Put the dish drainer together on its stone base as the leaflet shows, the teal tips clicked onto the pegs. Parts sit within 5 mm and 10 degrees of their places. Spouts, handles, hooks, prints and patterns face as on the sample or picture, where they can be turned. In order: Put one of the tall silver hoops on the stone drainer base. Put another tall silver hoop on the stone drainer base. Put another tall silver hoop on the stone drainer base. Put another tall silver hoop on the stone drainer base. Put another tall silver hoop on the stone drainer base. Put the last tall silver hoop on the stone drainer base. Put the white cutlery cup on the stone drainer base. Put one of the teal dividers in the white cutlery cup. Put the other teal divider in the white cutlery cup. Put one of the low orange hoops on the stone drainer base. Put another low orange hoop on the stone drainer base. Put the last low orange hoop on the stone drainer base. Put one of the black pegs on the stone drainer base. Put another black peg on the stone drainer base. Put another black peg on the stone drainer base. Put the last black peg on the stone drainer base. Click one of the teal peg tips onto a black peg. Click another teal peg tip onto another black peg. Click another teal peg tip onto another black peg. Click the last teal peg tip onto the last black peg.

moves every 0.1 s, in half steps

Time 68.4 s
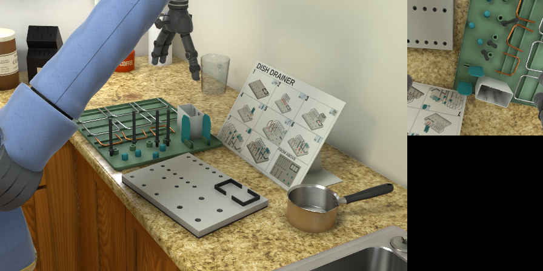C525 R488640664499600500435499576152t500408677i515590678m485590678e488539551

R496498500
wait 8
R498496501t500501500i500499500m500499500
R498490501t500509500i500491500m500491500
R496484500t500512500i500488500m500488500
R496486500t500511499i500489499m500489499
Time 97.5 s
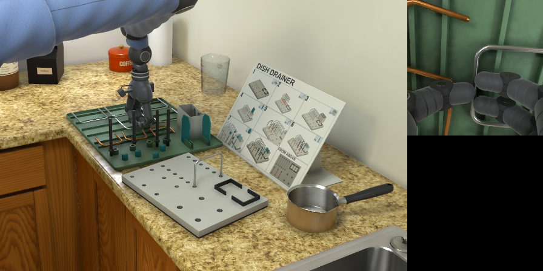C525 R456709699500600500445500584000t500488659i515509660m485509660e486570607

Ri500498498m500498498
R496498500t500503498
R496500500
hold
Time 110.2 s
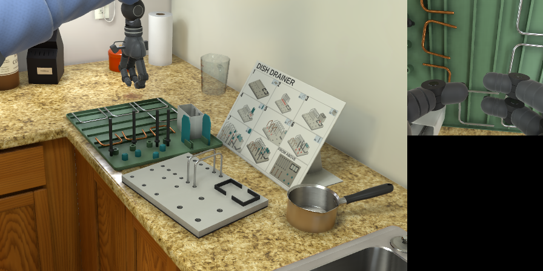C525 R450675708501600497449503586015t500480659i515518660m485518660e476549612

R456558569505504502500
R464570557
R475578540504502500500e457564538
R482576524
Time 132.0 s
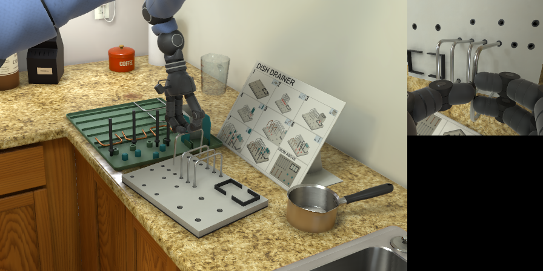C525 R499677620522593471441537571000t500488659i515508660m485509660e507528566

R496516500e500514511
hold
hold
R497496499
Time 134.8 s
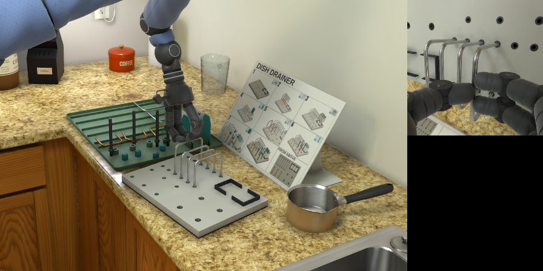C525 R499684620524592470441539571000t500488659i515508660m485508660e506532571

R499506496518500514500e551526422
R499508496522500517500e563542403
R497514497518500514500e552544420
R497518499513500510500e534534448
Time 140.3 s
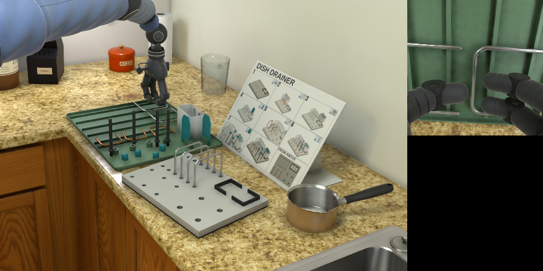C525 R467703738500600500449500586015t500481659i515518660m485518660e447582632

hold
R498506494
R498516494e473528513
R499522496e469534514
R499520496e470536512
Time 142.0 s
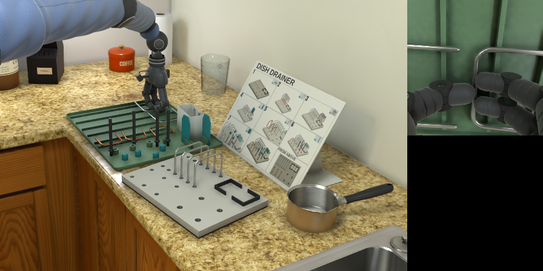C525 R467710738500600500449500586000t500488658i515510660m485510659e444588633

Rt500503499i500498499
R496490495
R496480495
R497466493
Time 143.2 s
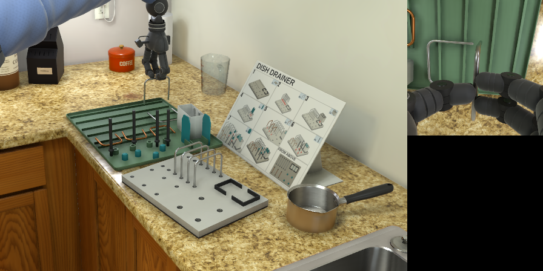C525 R468677735500600500449501586000t500489658i515510660m485510660e455561628

R509410447495498498500
R514422430492498497500
R518436418492498497500
R520450408490496495500
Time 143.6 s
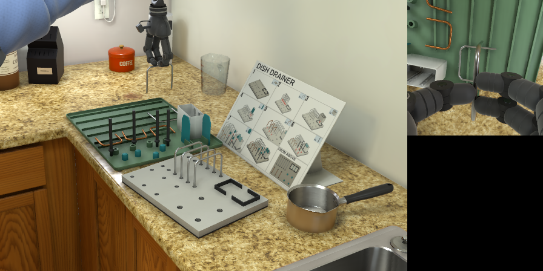C525 R472659720504600496447506585000t500489658i515510660m485510660e466545618

R522462401490496495500e546450452
R520472398490496495500
R522478395489496494500
R522482395487496494500e527450453
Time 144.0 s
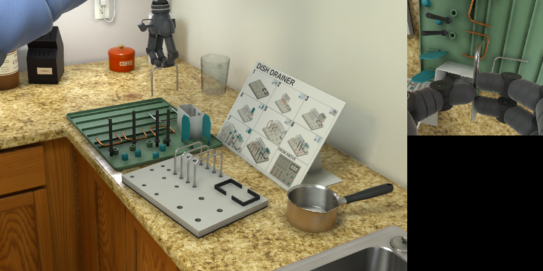C525 R477654698509599490445513582000t500489658i515510660m485510660e478533604

R523486393487496494500e521446455
R523484393487496494500e528458451
R522486391489496494500e535472448
R525486392490496495500e534474448
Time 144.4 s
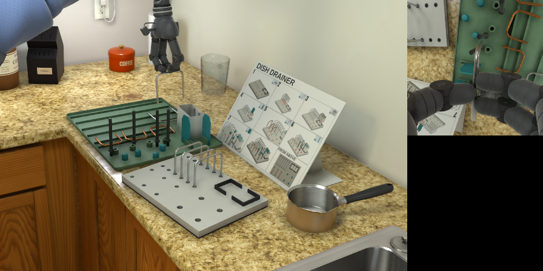C525 R482651675513598483443521579000t500489658i515510660m485510660e485522592

R525486392488496496500
R523486394487496494500
R522492395489496494500
R522500395489496494500e529488452
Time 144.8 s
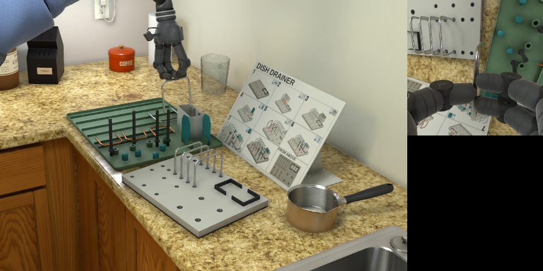C525 R488649653518596477441529576000t500489658i515510660m485510660e493516579

R522512397489496494500e526494458
R519528405490496495500e526506466
R517544416490498495500
R514562430492498497500
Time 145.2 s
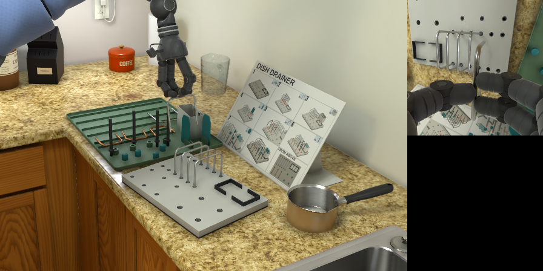C525 R492656634522593472441536572000t500489658i515510660m485510660e499516570

R509574447494498496500
R507580463e518550512
R503576475e512548519
R498562488
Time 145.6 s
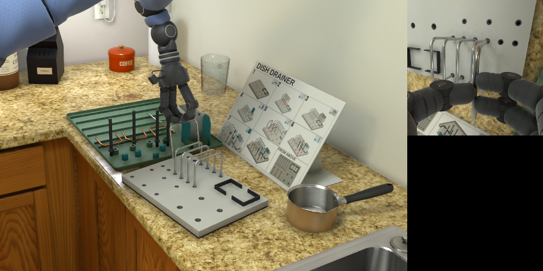C525 R494672627523592470441538571000t500489658i515510660m485510660e503525571

R497548493499498498500
R497530497
R496514500500500500500
hold
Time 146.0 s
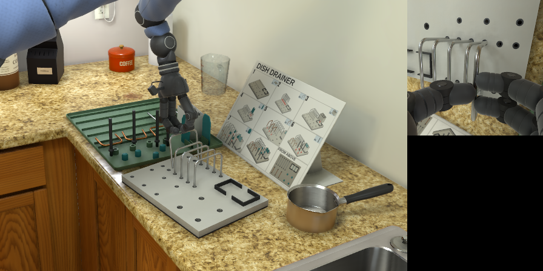C525 R494680626524592469440539570000t500489658i515510660m485510660e504531574

R497498499
hold
hold
hold
Rt500503498m500498500
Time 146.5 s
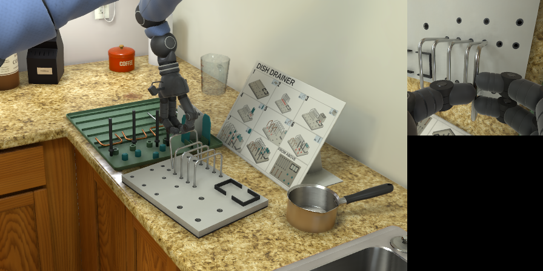C525 R494680626524592470440539570000t500489658i515510660m485510660e504531573

R496496501
R495496504
hold
hold
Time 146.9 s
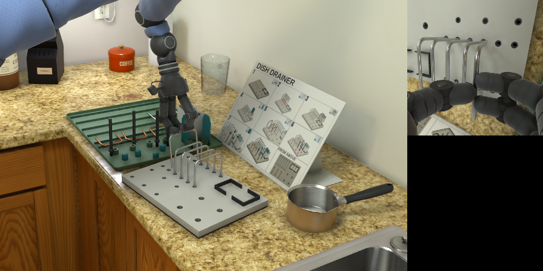C525 R494680626524592469440539570000t500489658i515510660m485510660e504531574

hold
R497498499503500501500
R497498499505500502500
R497498499508500505500
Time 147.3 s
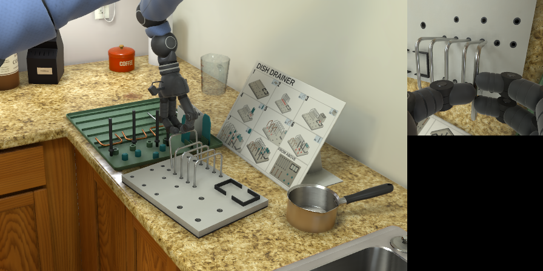C525 R494680627522593472440536571000t500489658i515510660m485510660e505531572

R499500496512500508500
R499500496515500511500
R499500496515500511500
R497500499514500509500
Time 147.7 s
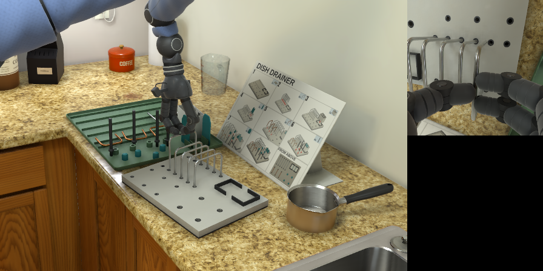C525 R494681626515597481438524574000t500489658i515510660m485510660e511532562

R497500499512500508500e534526448
R496498500509502507500e530534456
Re524534469
R497498499503500501500
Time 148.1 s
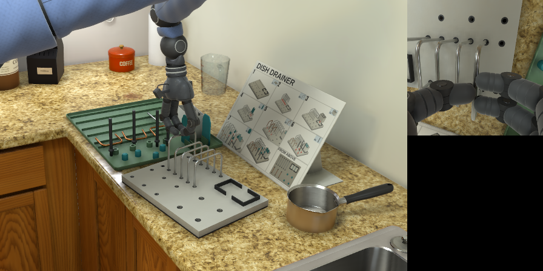C525 R494681626511598486437518576000t500489658i515510660m485510660e516537553

hold
hold
hold
R496498500
R496500501
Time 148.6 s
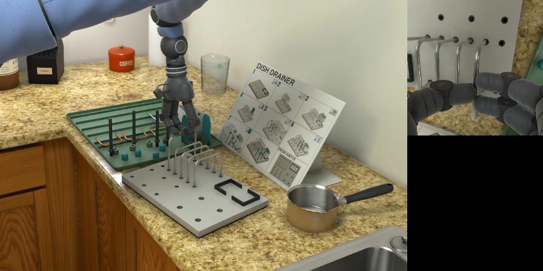C525 R494681626511598487437517576000t500489658i515510660m485510660e517538552

R496502501
R496504501
R496504500
R496504500
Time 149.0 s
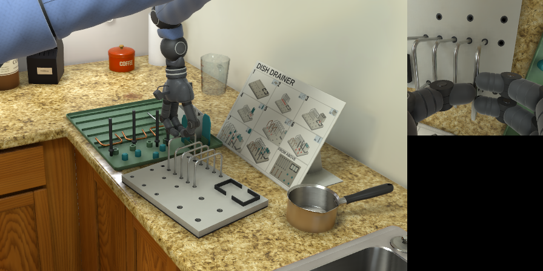C525 R494682627511598487437517576000t500489658i515510660m485510660e517538553

hold
hold
hold
R497504499t500506496i500497499m500496498
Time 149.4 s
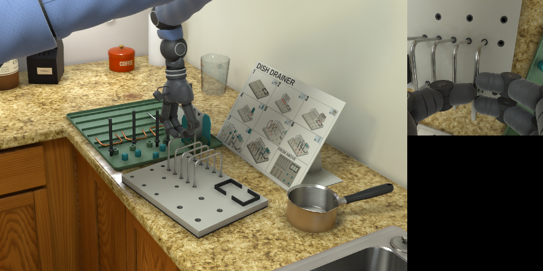C525 R494683627511598487437517576000t500489658i515510660m485510660e517539553

R497512499i500496499
R499518498499500498500
R499518498497500499500
R499518498
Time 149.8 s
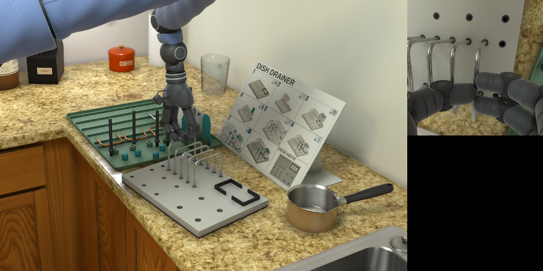C525 R494686626512598486437518576000t500489658i515510660m485510660e517541555

R499518498
hold
R497506499
R497506499
hold
Rt500505498i500498500m500497499
Rt500502499i500499500m500499500
R497504499t500499500i500501500m500501500
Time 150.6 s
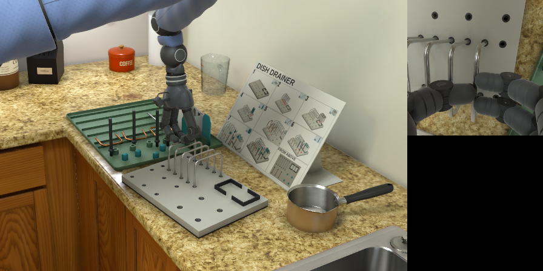C525 R494687626512598486437518576000t500489657i515509659m485509659e517542555

R497502499t500498500i500502500m500502500
R497500499t500496500i500504500m500504500
R497490499t500495500i500505500m500505500
R496478500t500493501i500507501m500507501e496486500
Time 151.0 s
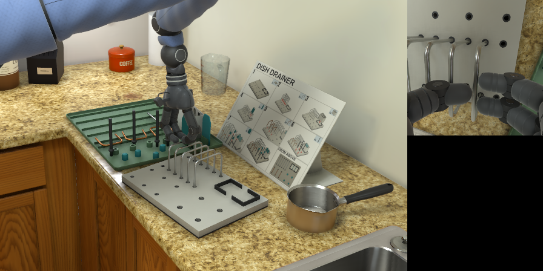C525 R494687626511598486437518576007t500484657i515514659m485514659e517542555

R495462504t500496501
R494452511t500498501
R492448524500504500500
R491450542502508499500
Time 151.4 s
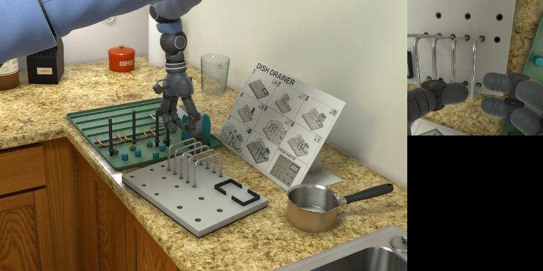C525 R493678630511598486439518577015t500481658i515518660m485518660e516537555

R488458563503512501500
R484468579505514502500e478496547
R483482595505516502500e474506560
R480490604507516502500e470516567
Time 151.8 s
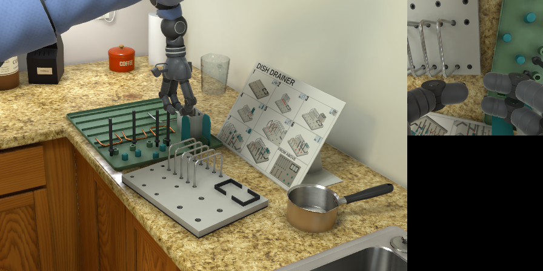C525 R491672648508599488447515584015t500481658i515518660m485518660e511535564

R480498609507518502500e469524570
R480500609508518503500
R480500609508518503500
R480500609507518502500
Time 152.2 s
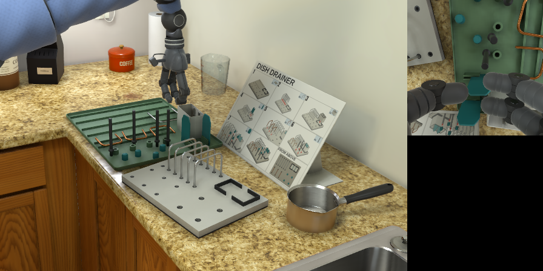C525 R487673671504600491459510590015t500481658i515518660m485518660e503540579

R481500610509520501500e457532572
R479500611510520503500e453530572
R481502606509518501500
R480506602509516501500
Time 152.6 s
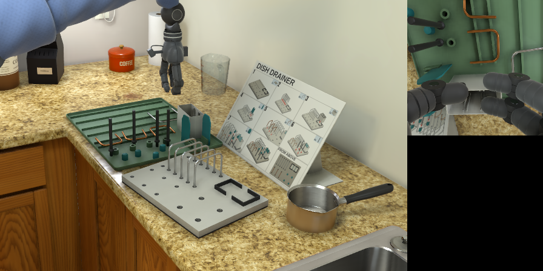C525 R483674695502600495471505596015t500481658i515518660m485518660e493545595

R482518591507516502500
R486528580507514502500
R490542562506510500500
R491550544506508500500
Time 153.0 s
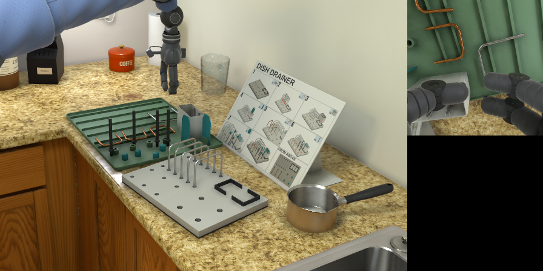C525 R481681711500600499480501598015t500481658i515518660m485518660e484555607

R493558526
R498564511e485550521
R497562503e486546518
R496556500e487544516
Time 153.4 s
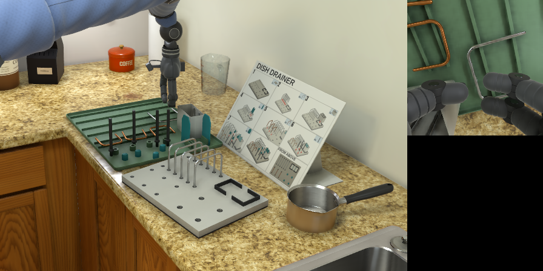C525 R481694714500600500482500598015t500481658i515518660m485518660e481564611

R497546499
R499538498
R497524499
R497514497
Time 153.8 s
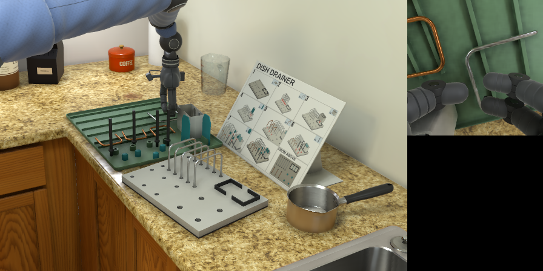C525 R481702714500600500482500598015t500481658i515518660m485518660e480570612

R497504499
hold
hold
hold
R497506499500502500500
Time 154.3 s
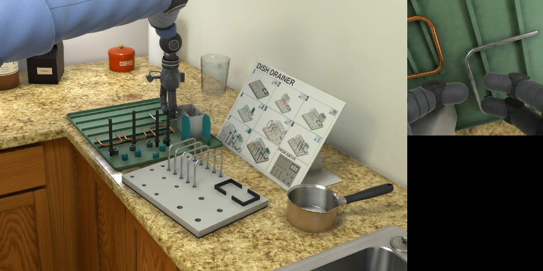C525 R481703714500600500482500598015t500481658i515518660m485518660e480571612

R497514497
R497520497
R499518498
R499516498
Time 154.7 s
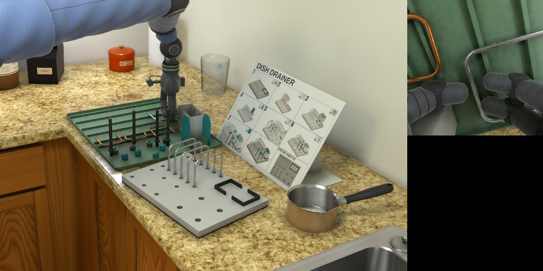C525 R481707713500600500482500598015t500481658i515518660m485518660e480574612

R497512499
hold
hold
Rt500505500i500496500m500496500
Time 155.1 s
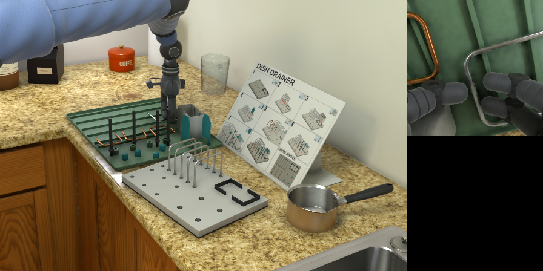C525 R481709713500600500482500598015t500481658i515518660m485518660e480575613

R497498499t500506500i500495500m500495500
Ri500495500m500495500
Rt500499500i500495500m500500499
Ri500495500m500501500
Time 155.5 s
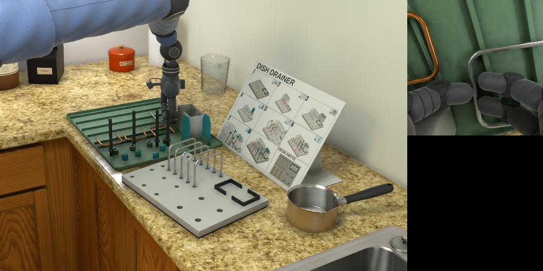C525 R481709713500600500482500598006t500485658i515512660m485514660e480576613

Ri500495500
Rt500501500i500500499m500499500
Rt500503499i500499499m500497499
Rt500505500i500498500m500495500
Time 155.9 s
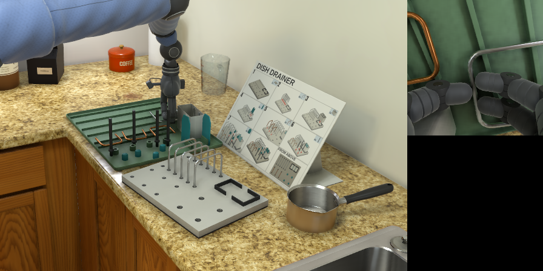C525 R481709713500600500482500598004t500485658i515509660m485514660e480575613

Rt500505500m500495500
Rt500501500i500499500m500499500
Rt500501498i500499499m500499498
R497498499t500502498m500498498
